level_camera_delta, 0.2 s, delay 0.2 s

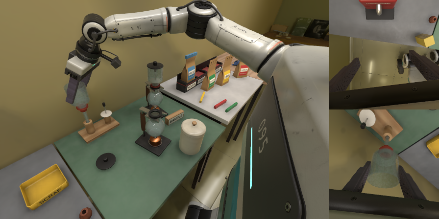R -316 310 481, -50 87 6, -11 1 -99, 67. L -247 278 -92, 0 100 0, 43 0 90, 128. Base. Camera 523, 2 61 79, 100 -4 0

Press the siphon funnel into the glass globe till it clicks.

R546453492500482500490 L500500500 B500500500
